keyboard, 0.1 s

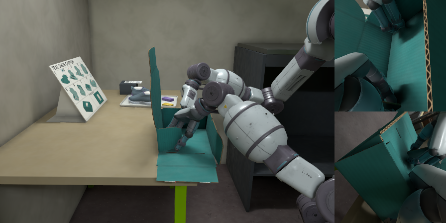R 44 409 1174, -50 86 13, -6 11 -99, 6, tips 21 49 151, 30 76 152, 6 75 154. L 35 413 946, -39 90 -21, 55 4 -84, 8, tips 21 -43 153, 29 -71 152, 5 -71 154. Base. Camera 1217, 0 29 96, 100 -1 0

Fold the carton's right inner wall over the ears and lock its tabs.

R> w1 k3 l1 x6 L> z2
